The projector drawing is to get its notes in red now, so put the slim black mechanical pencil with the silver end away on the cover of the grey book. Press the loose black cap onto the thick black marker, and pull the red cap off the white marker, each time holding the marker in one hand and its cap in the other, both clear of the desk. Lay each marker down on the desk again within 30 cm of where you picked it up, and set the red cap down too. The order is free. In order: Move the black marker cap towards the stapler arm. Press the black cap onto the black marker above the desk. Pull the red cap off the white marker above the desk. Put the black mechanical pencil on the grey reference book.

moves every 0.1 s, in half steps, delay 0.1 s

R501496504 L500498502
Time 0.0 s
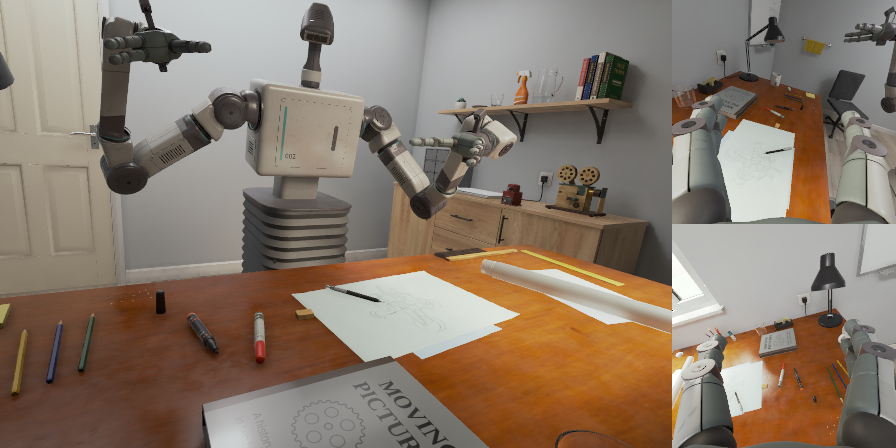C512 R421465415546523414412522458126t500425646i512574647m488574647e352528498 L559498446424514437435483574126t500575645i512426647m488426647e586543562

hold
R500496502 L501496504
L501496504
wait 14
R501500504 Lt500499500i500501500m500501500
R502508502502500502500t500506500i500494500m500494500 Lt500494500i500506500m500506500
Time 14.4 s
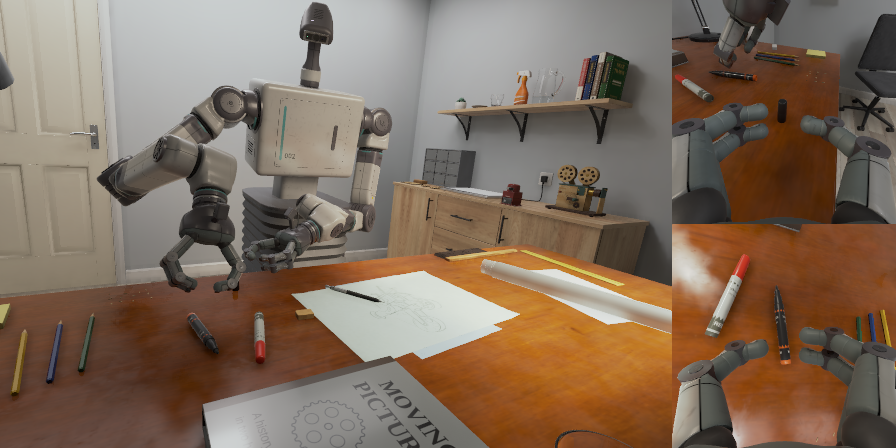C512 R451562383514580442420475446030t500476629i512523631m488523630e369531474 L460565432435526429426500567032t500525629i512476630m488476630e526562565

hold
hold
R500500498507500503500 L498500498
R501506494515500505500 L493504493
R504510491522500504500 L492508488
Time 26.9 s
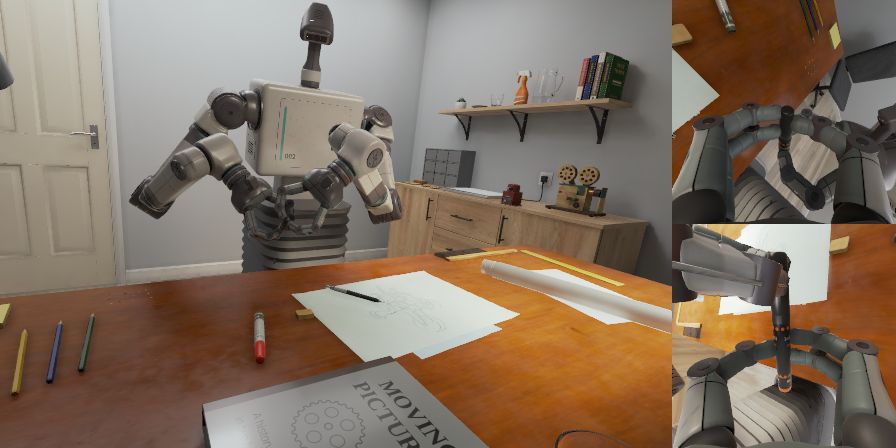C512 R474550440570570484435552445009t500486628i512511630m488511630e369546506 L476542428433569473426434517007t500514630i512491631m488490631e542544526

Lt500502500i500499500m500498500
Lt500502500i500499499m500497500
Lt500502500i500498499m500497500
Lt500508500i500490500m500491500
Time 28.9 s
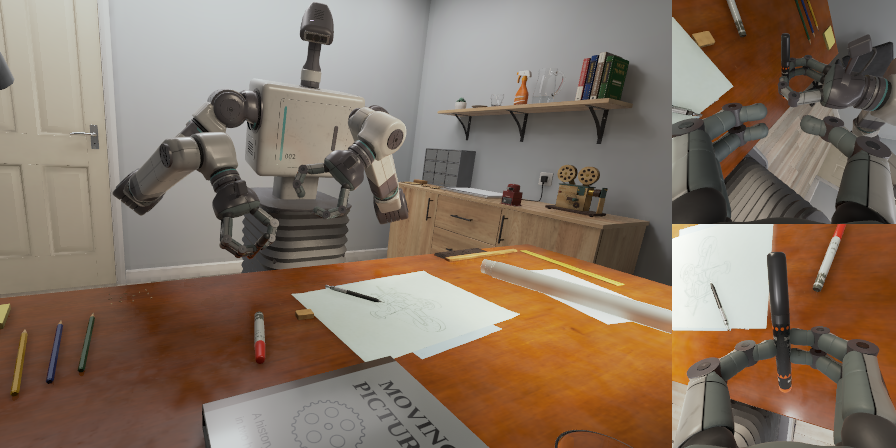C512 R464556416547581466422520440009t500486628i512511630m488511630e367541492 L487532432432569473427434517032t500525630i512476631m488476631e547544526

R467514418480506529500e509482455
R465514418480504529500e510484457
R467514418480504529500e514486460
R469516419482504529500e520488459
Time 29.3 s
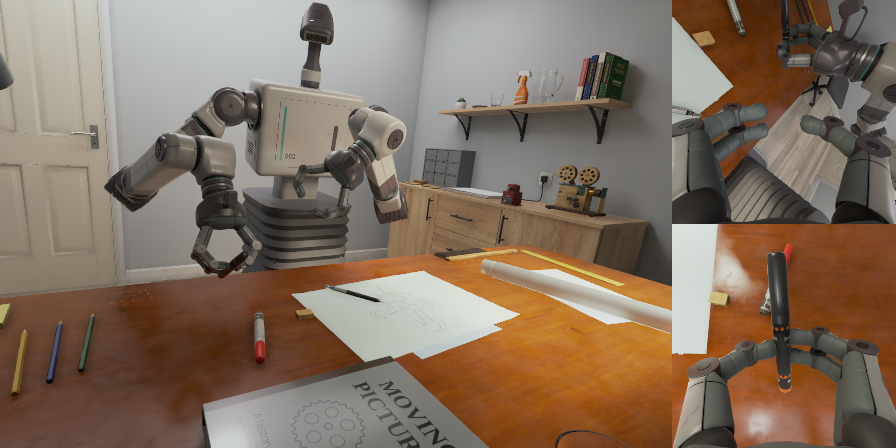C512 R456560397527584452419493442009t500486628i512511630m488511630e368536482 L487532432432569473427434517032t500525630i512476631m488476631e547544527

R475518430499502526500e534490452
R486520448516502521500e547494446
R497518465526502515500e555496448
R504516480531500510500e556498452
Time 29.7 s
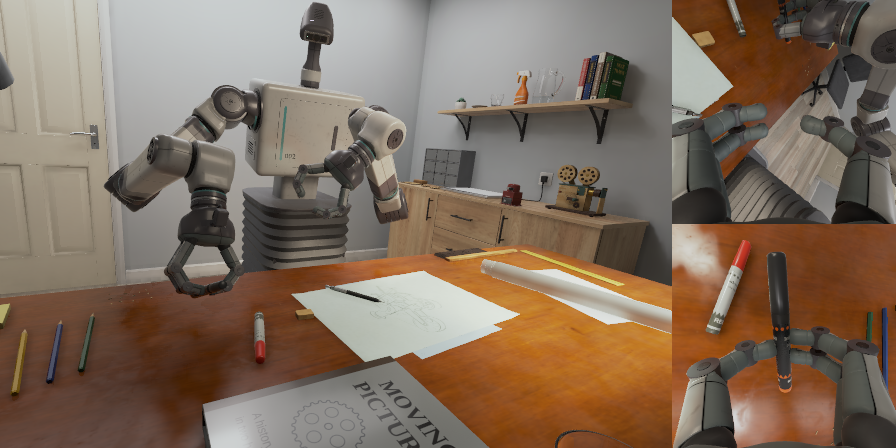C512 R451565382511589455420480443009t500486628i512511630m488511630e375534472 L487532432432569473426434517032t500525630i512476631m488476631e547544527

R505514487533500508500
R507516487535500509500
R507516485535500507500e557476450
R505516487533500507500e548468450
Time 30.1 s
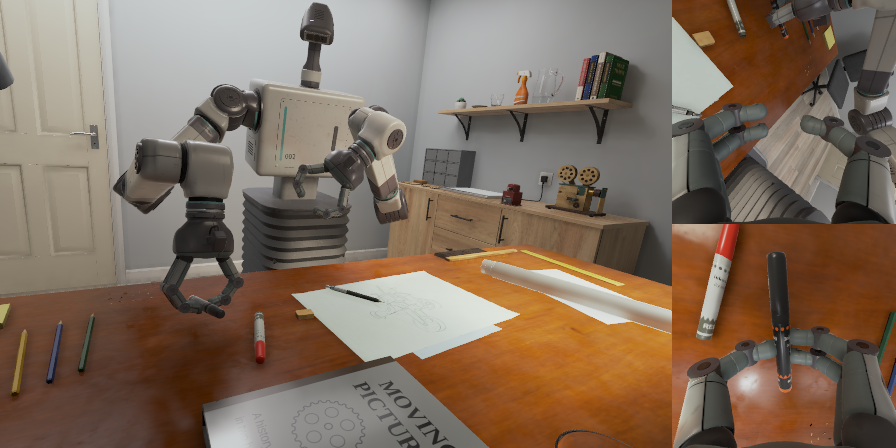C512 R452569379504598479422491439009t500486628i512511630m488511630e387532461 L487532432432569473427434517032t500525630i512476631m488476631e547544527

R502518488529500508500e543466455
R504524491523500507500e537470465
R503526496512500502500
R500526500
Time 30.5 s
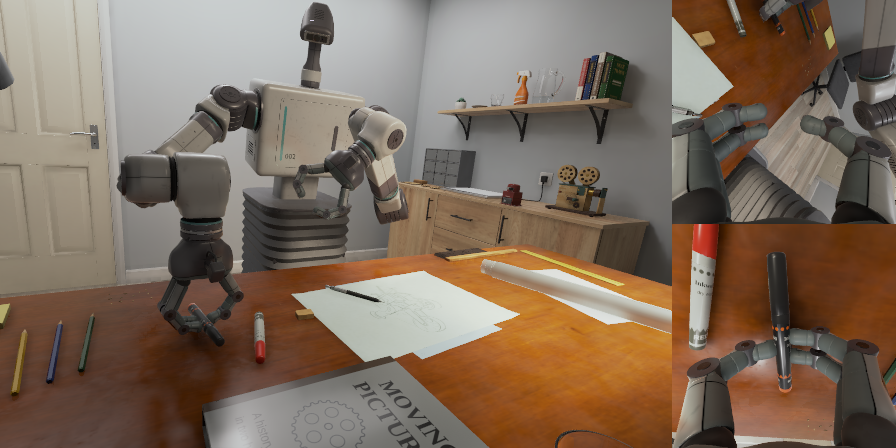C512 R453575376500600500422499438009t500486628i512511630m488511630e396525452 L487532432432569473427434517032t500525630i512476631m488476631e547544527

R499516504
hold
hold
hold
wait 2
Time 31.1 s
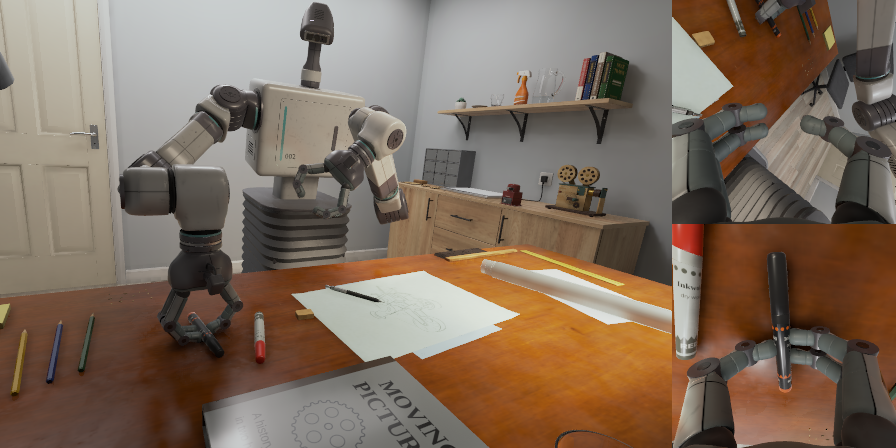C512 R452578376500600500422500438009t500486628i512511630m488511630e396526452 L487532432432569473427434517032t500525630i512476631m488476631e547544527

R500494502
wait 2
R502496502
hold
Rt500511494i500489494m500490495
Rt500500499i500499500m500499500
Rt500499500i500501500m500501500
Rt500499500i500501500m500501500
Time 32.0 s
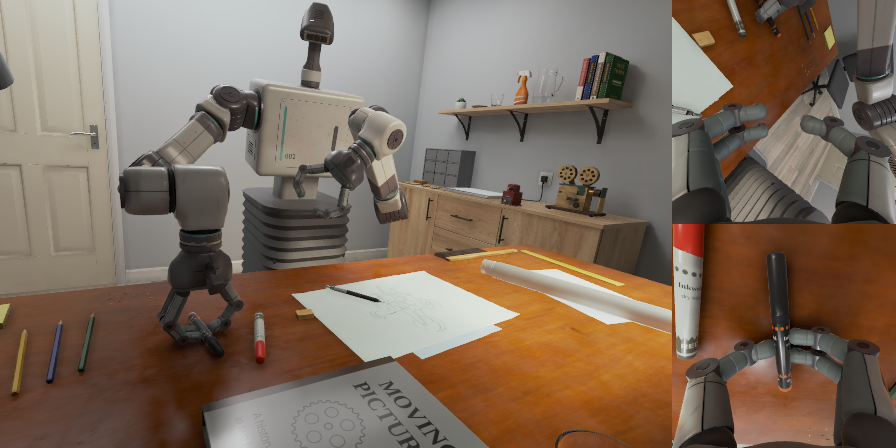C512 R453578376500600500422500438011t500484628i512512631m488512631e396526452 L487532432432569473427434517032t500525630i512476631m488476631e547544527

Rt500499499i500502499m500502499
Rt500498499i500502499m500502499
Rt500494500i500508499m500508499
Rt500493501i500507500m500507500
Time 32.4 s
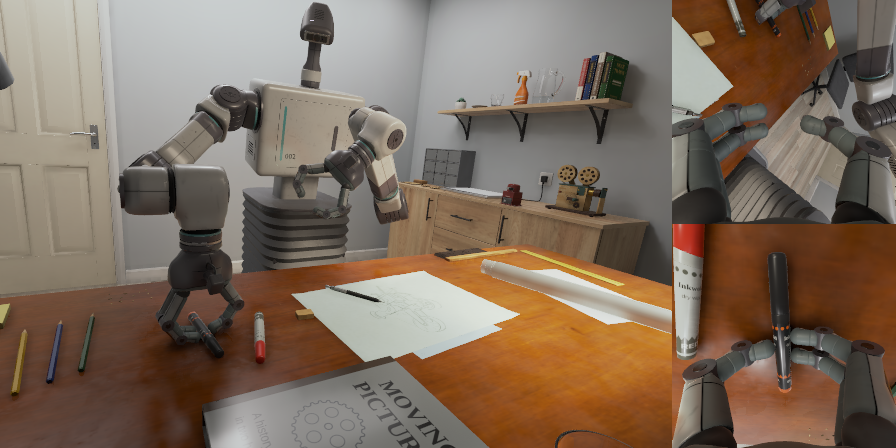C512 R453578376500600500422500438016t500482628i512514630m488514630e396526452 L487532432432569473427434517032t500525630i512476631m488476631e547544527

Rt500497502
Rt500500501i500502501
hold
hold
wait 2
